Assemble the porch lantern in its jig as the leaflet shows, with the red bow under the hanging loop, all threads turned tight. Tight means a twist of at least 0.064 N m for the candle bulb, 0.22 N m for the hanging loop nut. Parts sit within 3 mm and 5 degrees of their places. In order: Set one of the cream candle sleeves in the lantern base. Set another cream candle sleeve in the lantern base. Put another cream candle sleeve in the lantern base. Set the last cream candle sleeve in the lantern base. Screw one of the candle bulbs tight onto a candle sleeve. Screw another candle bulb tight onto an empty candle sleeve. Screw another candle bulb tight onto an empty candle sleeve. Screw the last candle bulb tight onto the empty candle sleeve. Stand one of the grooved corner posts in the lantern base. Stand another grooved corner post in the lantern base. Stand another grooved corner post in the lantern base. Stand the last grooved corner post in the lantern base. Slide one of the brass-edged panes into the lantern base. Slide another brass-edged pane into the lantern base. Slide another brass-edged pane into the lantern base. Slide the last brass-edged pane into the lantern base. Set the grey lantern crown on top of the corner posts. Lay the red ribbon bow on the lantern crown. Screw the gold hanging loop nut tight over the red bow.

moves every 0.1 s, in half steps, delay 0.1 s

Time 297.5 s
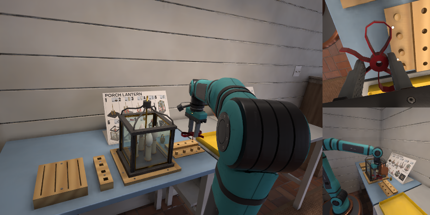C519 R546601458500600501454500589036

R436376478
R434376477
R432376477
R432378477
R428382477
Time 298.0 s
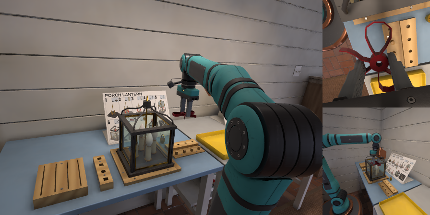C519 R532574454501600501454500589036

R420388480
R404402481
R388422482
R374446483
R369466485498502502500
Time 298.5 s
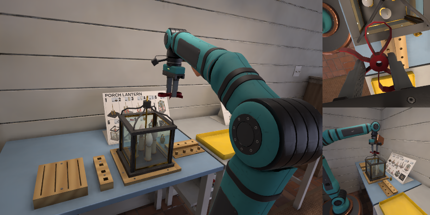C519 R513552450501600501454500589036

R379484486
R397498489
R431516493
R464526495
R488524497
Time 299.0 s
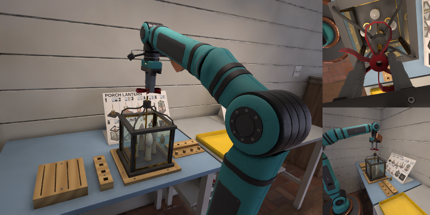C519 R491550448500600500455500589036

R496512498
hold
hold
hold
R502508498
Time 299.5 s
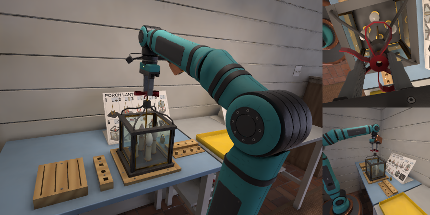C519 R489553448500600500455500589036

R502518500
R502526500
R502526500502498500500
R502528498
R500526498
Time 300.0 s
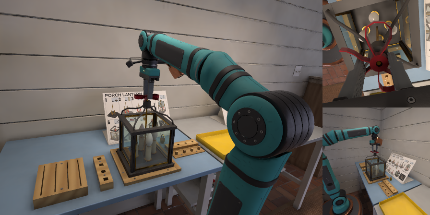C519 R490558448500600500455500589036

R500518498
hold
hold
hold
R502502498500500500526
hold
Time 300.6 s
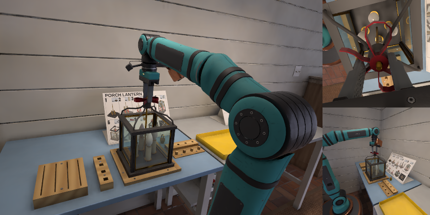C519 R489560448500600501454499589036

hold
hold
R502482498
R502460498
R515446511500506500486
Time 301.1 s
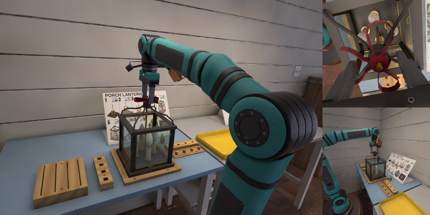C519 R490561448500600500454500589062

R538450533500520500500
R564472560500534500500
R582498576500546500500
R584524584500550500500
R578546589500550500500
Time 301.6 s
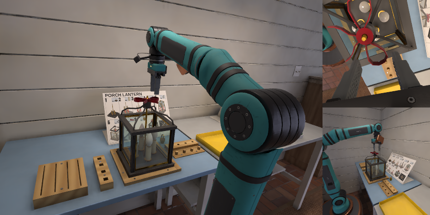C519 R498553457500600500470500595048

R564566588500548500500
R550582587500546498500
R538592582500544498500
R532598580502542498500
R529600576502540500500
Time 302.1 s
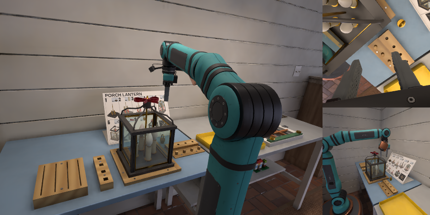C519 R512567476500600500506500600048

R527602574502540500500
R521604571500542500500
R512610563500544498500
R500614550500544498500
R484618535502542500500
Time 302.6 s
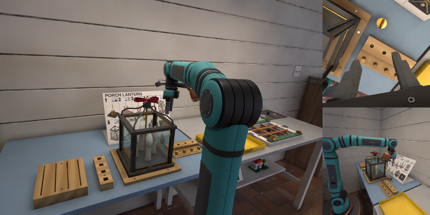C519 R517590493500600500537500593048

R476616524502540500500
R471610514502536500500
R476596508500526500500
R486576503500516500500
R496548500
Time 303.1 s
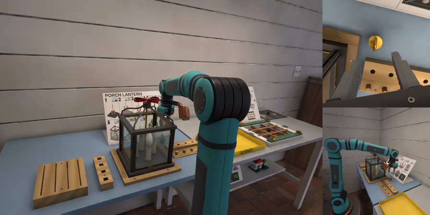C519 R513616499500600500562500579048

hold
R500506498
hold
hold
R498516498500502500500
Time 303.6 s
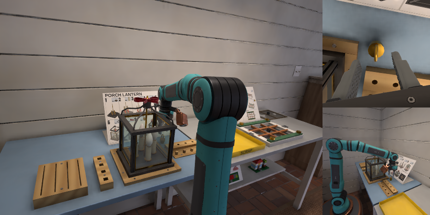C519 R512622499500600500564500577048

R498536496
R498556496
R500562498
R500556498
R500544498
